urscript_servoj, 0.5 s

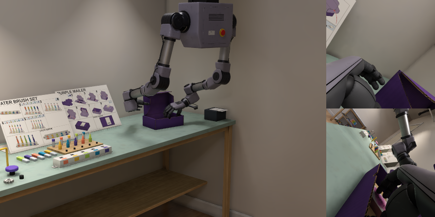R joints -8 -9 82 56 -71 -117, 332 -14 48, 28 38 -88, -6 92 39, 45, tips 16 17 122, 23 78 125, 5 77 125, -14 78 122, -35 79 110. L joints -2 12 74 106 -54 -22, 438 127 157, 3 -98 -18, -100 -3 0, 50, tips 15 -13 124, 23 -78 125, 5 -78 126, -14 -78 122, -34 -78 110. Torso joints 751. Base. Camera -1883 1851 693, 76 -62 -19, -63 -78 0
servoj([-0.1388, -0.1517, 1.4264, 0.9847, -1.2309, -2.0422]) # right
rq_move(135) # right
set_thumb([0.016, 0.017, 0.122]) # right
set_index([0.023, 0.078, 0.125]) # right
set_middle([0.005, 0.077, 0.125]) # right
set_ring([-0.014, 0.078, 0.122]) # right
set_little([-0.035, 0.079, 0.110]) # right
servoj([-0.0287, 0.2170, 1.2891, 1.8434, -0.9403, -0.3819]) # left
rq_move(123) # left
set_thumb([0.015, -0.013, 0.124]) # left
set_index([0.023, -0.078, 0.125]) # left
set_middle([0.005, -0.078, 0.126]) # left
set_ring([-0.014, -0.078, 0.122]) # left
set_little([-0.034, -0.078, 0.110]) # left
set_torso([0.751])
set_base([0.000, 0.000, 0.0000])

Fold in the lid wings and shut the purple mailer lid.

servoj([-0.1362, -0.1426, 1.4033, 1.0030, -1.2257, -2.0543]) # right
rq_move(108) # right
set_thumb([0.021, 0.007, 0.123]) # right
set_index([0.024, 0.078, 0.126]) # right
set_ring([-0.014, 0.078, 0.121]) # right
servoj([-0.0425, 0.2954, 1.2873, 1.9274, -0.8731, -0.3953]) # left
rq_move(129) # left
set_thumb([0.015, -0.015, 0.124]) # left
set_index([0.023, -0.078, 0.126]) # left
set_ring([-0.013, -0.077, 0.122]) # left
set_little([-0.034, -0.077, 0.110]) # left
